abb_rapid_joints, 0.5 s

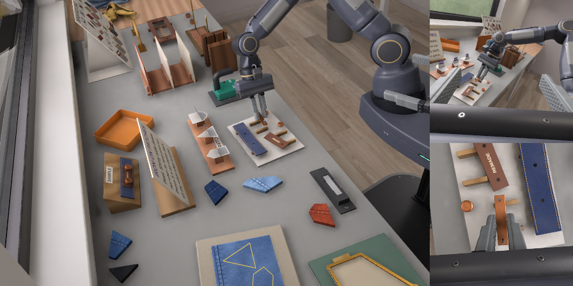R joints 54 33 42 94 -19 57 95, 470 -323 51, 10 40 -91, 97 -24 0, 14. L joints -13 -5 -15 128 74 67 72, 345 53 318, 22 -97 -7, -94 -24 24, 110. Torso joints 431. Camera 1012 494 826, -31 -68 -66, -85 51 -13
T_ROB_R: MoveAbsJ [53.5,32.9,41.7,93.6,-18.8,57.2,94.9], vmax, fine, tool0;
T_ROB_R: g_MoveTo 14.2;
T_ROB_L: MoveAbsJ [-12.9,-4.9,-15.2,127.7,74.4,67.2,71.6], vmax, fine, tool0;
T_ROB_L: g_MoveTo 110.0;
Set_torso [430.6];

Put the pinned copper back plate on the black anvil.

T_ROB_R: MoveAbsJ [49.2,30.9,43.7,95.0,-18.9,57.5,101.6], vmax, fine, tool0;
T_ROB_R: g_MoveTo 11.8;
T_ROB_L: MoveAbsJ [-12.9,-4.7,-15.3,127.8,74.5,67.2,71.3], vmax, fine, tool0;
Set_torso [431.8];
